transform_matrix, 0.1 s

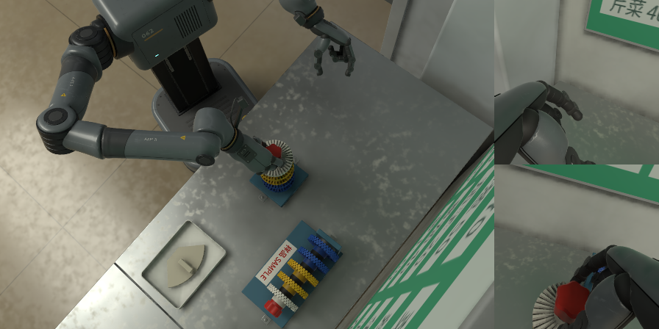R 579 18 251, -8 37 -92, 99 10 -4, 32, tips 17 13 124, 26 79 125, 6 44 75, -13 40 66. L 489 285 273, 54 -44 -72, -55 -83 9, 37, tips 17 -10 123, 27 -83 125, 6 -44 75, -13 -40 67. Base. Camera 978 -138 1534, -31 7 -95, 55 82 -12
right matrix: -0.081 0.994 -0.078 0.579 0.922 0.104 0.374 0.018 0.379 -0.041 -0.924 0.251; gripper: 0.032; thumb: 0.017 0.013 0.124; index: 0.026 0.079 0.125; middle: 0.006 0.044 0.075; ring: -0.013 0.040 0.066
left matrix: 0.637 -0.546 0.543 0.489 -0.340 -0.832 -0.437 0.285 0.691 0.094 -0.717 0.273; gripper: 0.037; thumb: 0.017 -0.010 0.123; index: 0.027 -0.083 0.125; middle: 0.006 -0.044 0.075; ring: -0.013 -0.040 0.067
base: 0.000 0.000 0.000

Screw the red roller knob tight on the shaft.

right matrix: -0.136 0.985 -0.102 0.581 0.912 0.165 0.376 0.018 0.387 -0.042 -0.921 0.251; thumb: 0.017 0.012 0.124; middle: 0.006 0.044 0.077
left matrix: 0.638 -0.546 0.543 0.489 -0.340 -0.833 -0.437 0.286 0.691 0.094 -0.717 0.272; thumb: 0.017 -0.009 0.123; ring: -0.013 -0.041 0.066
